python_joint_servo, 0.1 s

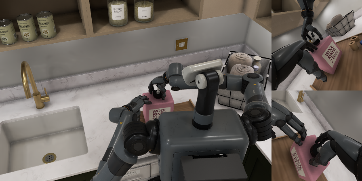R joints 76 37 -76 102 57 -57 46, 576 92 1102, -2 -1 -100, 75 66 -2, 64, tips 17 6 124, 27 87 124, 6 87 124, -13 40 66. L joints -15 34 -7 135 49 -43 -17, 496 176 1059, 42 -31 -85, -68 51 -53, 96, tips 17 13 122, 29 -103 124, 6 -106 125, -18 -107 121. Torso joints 790. Camera -619 228 2108, 78 -1 -63, -4 -100 -3
right.servo_j([1.326, 0.651, -1.332, 1.775, 0.995, -0.994, 0.806])
right.gripper.move(0.064)
right.move_thumb(0.017, 0.006, 0.124)
right.move_index(0.027, 0.087, 0.124)
right.move_middle(0.006, 0.087, 0.124)
right.move_ring(-0.013, 0.040, 0.066)
left.servo_j([-0.268, 0.585, -0.121, 2.355, 0.855, -0.748, -0.291])
left.gripper.move(0.096)
left.move_thumb(0.017, 0.013, 0.122)
left.move_index(0.029, -0.103, 0.124)
left.move_middle(0.006, -0.106, 0.125)
left.move_ring(-0.018, -0.107, 0.121)
torso.move(0.790)

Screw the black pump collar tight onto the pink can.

right.servo_j([1.357, 0.667, -1.304, 1.678, 1.378, -0.862, 0.199])
right.move_index(0.027, 0.087, 0.125)
right.move_ring(-0.013, 0.040, 0.067)
left.servo_j([-0.261, 0.589, -0.127, 2.341, 0.849, -0.767, -0.285])
left.gripper.move(0.086)
left.move_index(0.028, -0.091, 0.127)
left.move_middle(0.006, -0.104, 0.126)
